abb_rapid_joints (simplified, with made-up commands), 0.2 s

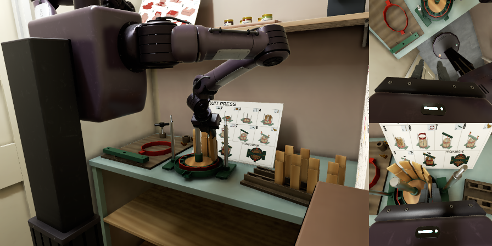R joints 89 45 -116 117 -41 -48 141, 519 -128 181, 65 6 -75, 10 -100 0, 8. L joints 158 39 -115 127 -76 53 135, 332 136 480, 0 0 -100, -63 -78 0, 34. Torso joints 854. Base. Camera -444 -628 495, 81 54 -23, 54 -84 -5
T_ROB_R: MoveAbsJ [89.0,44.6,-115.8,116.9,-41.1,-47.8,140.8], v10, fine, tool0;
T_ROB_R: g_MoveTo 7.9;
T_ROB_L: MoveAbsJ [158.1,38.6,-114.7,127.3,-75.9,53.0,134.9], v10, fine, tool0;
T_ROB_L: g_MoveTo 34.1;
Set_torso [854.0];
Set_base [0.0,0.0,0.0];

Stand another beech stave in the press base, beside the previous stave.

T_ROB_R: MoveAbsJ [88.0,44.4,-116.4,115.7,-38.8,-47.4,139.2], v50, fine, tool0;
T_ROB_R: g_MoveTo 0.0;
Set_base [-0.1,0.1,0.0];
